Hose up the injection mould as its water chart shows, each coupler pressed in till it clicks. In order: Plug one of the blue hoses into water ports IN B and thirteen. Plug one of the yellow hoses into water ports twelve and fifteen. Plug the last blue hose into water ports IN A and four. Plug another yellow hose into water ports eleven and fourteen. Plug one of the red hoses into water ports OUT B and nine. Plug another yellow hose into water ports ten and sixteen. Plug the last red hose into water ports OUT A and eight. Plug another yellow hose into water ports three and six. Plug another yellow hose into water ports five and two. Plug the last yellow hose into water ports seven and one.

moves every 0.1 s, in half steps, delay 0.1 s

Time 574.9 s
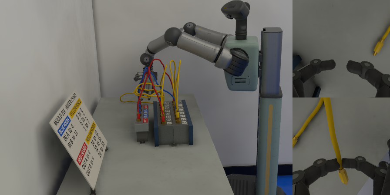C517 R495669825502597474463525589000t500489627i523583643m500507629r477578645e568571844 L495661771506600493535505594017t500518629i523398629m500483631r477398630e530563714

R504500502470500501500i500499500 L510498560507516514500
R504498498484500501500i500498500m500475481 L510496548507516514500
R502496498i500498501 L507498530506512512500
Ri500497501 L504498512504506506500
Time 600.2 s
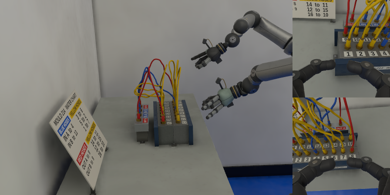C517 R557604710418557501502500600017t500482629i523601631m500516631r477598633e649552773 L557635636409540509510500599017t500518629i523398629m500483631r477397629e648571562

L549494518503488514500
L524494511500494510500
hold
hold
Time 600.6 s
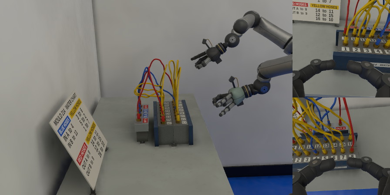C517 R557604710418557501502500600017t500482629i523601631m500516631r477598633e649552773 L567633639405531502502500600017t500518629i523398629m500483631r477397629e642572570

hold
hold
hold
L504498504
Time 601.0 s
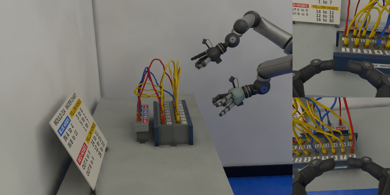C517 R557604710418557501502500600017t500482629i523601631m500516631r477598633e649552773 L567633639405531501502500600017t500518629i523398629m500483631r477397629e641572570

hold
hold
hold
hold
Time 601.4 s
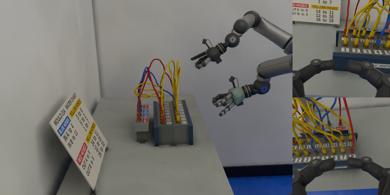C517 R557604710418557501502500600017t500482629i523601631m500516631r477598633e649552773 L567633640405531501502500600017t500518629i523398629m500483631r477397629e641572571

hold
hold
hold
hold
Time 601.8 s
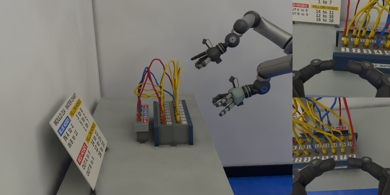C517 R557604710418557501502500600017t500482629i523601631m500516631r477598633e649552773 L567633639405531501502500600017t500518629i523398629m500483631r477397629e641572571

hold
hold
hold
hold
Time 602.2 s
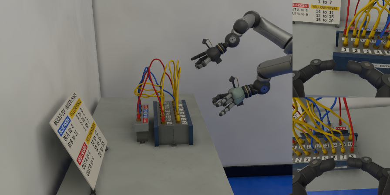C517 R557604710418557501502500600017t500482629i523601631m500516631r477598633e649552773 L567633639405531501502500600017t500518629i523398629m500483631r477397629e641572571

done
